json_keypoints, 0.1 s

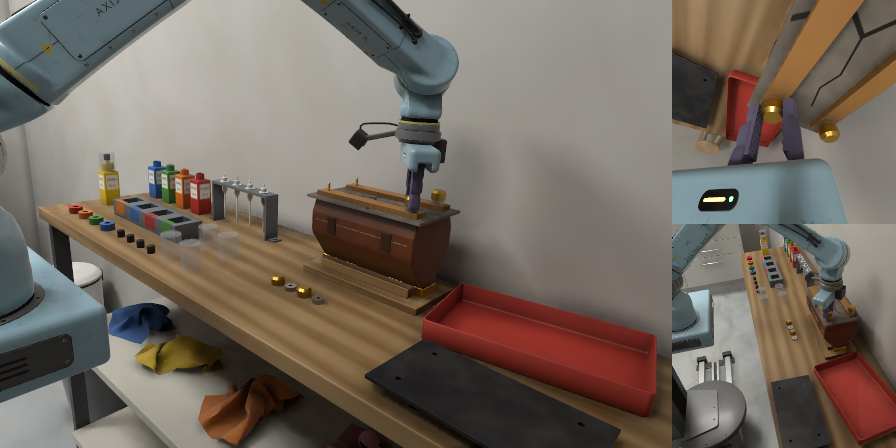R 606 -255 184, 0 1 -100, 73 68 0, 23. Base. Camera -27 -654 350, 72 63 -28, 67 -74 5
{"arm": {"points": [606.0, -255.3, 304.2, 589.8, -269.4, 184.1, 621.6, -239.8, 184.2]}, "base": [0.0, 0.0, 0.000]}

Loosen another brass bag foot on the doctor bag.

{"arm": {"points": [600.4, -252.1, 306.2, 597.3, -261.2, 186.2, 603.4, -242.1, 186.2]}, "base": [0.0, -0.1, 0.000]}
